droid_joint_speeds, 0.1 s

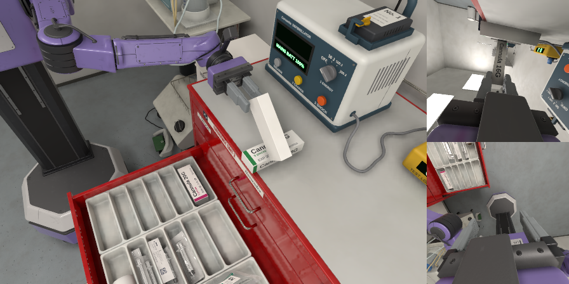R joints 137 13 83 77 86 131 -161, 419 0 1186, 0 0 -100, 0 -100 0, 94. L joints 87 -10 -82 90 -152 -93 110, 654 550 999, 100 2 -9, -2 100 1, 27. Torso joints 672. Camera 1047 257 1436, -58 29 -76, 46 89 -2

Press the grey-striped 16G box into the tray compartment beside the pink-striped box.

[0.00, -0.01, 0.00, 0.00, 0.00, 0.00, 0.00, 0.00, 0.11, 0.15, 0.12, 0.06, 0.09, -0.51, 0.08, 0.73, 0.001]
